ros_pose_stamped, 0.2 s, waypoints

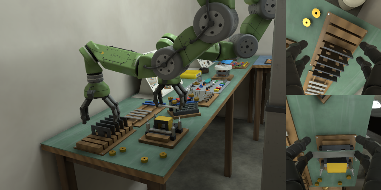R 321 -39 113, 0 -1 -100, -100 -1 0, 90, tips 18 -53 146, 18 53 146, -18 54 147, -18 -54 147. L 502 208 114, -1 0 -100, 92 38 -2, 106, tips 18 61 147, 18 -61 147, -18 -61 147, -18 61 147. Base. Camera -119 898 464, 50 -82 -28, -86 -50 -7
right_pose: {position: {x: 0.3209, y: -0.0393, z: 0.1133}, orientation: {x: 0.710, y: -0.705, z: 0.004, w: 0.002}}
right_gripper: {position: 0.0902}
right_thumb: {thumb_x: 0.0184, thumb_y: -0.0532, thumb_z: 0.1464}
right_index: {index_x: 0.0184, index_y: 0.0529, index_z: 0.1461}
right_middle: {middle_x: -0.0184, middle_y: 0.0538, middle_z: 0.1466}
right_ring: {ring_x: -0.0184, ring_y: -0.0539, ring_z: 0.1467}
left_pose: {position: {x: 0.5018, y: 0.2082, z: 0.1137}, orientation: {x: -0.557, y: -0.831, z: 0.006, w: 0.005}}
left_gripper: {position: 0.1057}
left_thumb: {thumb_x: 0.0184, thumb_y: 0.0611, thumb_z: 0.1468}
left_index: {index_x: 0.0184, index_y: -0.0606, index_z: 0.1470}
left_middle: {middle_x: -0.0184, middle_y: -0.0611, middle_z: 0.1469}
left_ring: {ring_x: -0.0184, ring_y: 0.0610, ring_z: 0.1468}
base: {forward: 0.0000, left: 0.0000, turn_left: 0.000}

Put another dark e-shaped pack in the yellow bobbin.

right_pose: {position: {x: 0.3133, y: -0.0212, z: 0.1052}, orientation: {x: 0.710, y: -0.704, z: 0.000, w: 0.000}}
right_gripper: {position: 0.0906}
right_thumb: {thumb_x: 0.0184, thumb_y: -0.0527, thumb_z: 0.1465}
right_index: {index_x: 0.0184, index_y: 0.0533, index_z: 0.1461}
right_middle: {middle_x: -0.0184, middle_y: 0.0439, middle_z: 0.1474}
right_ring: {ring_x: -0.0184, ring_y: -0.0429, ring_z: 0.1467}
left_pose: {position: {x: 0.5246, y: 0.2110, z: 0.1006}, orientation: {x: -0.694, y: -0.720, z: 0.003, w: 0.003}}
left_index: {index_x: 0.0184, index_y: -0.0609, index_z: 0.1469}
left_middle: {middle_x: -0.0184, middle_y: -0.0607, middle_z: 0.1471}
left_ring: {ring_x: -0.0184, ring_y: 0.0617, ring_z: 0.1470}
base: {forward: -0.0001, left: 0.0000, turn_left: 0.000}
